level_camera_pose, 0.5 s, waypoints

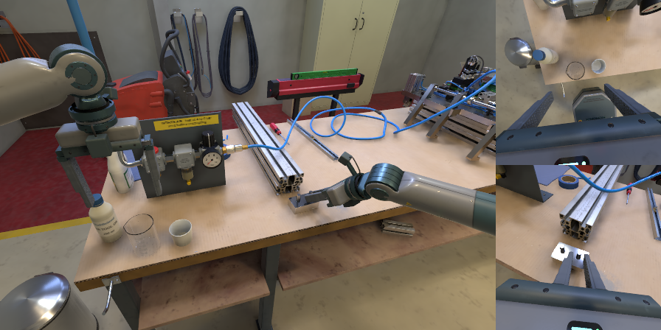R 212 539 598, -41 70 59, 83 1 56, 26. L -268 357 404, 0 100 0, 96 0 27, 128. Camera 587, 0 57 82, 100 0 0
R553635400459570559583501556026 L433589351500600500596500527128

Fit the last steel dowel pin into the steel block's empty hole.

R559621391460570559583501556030
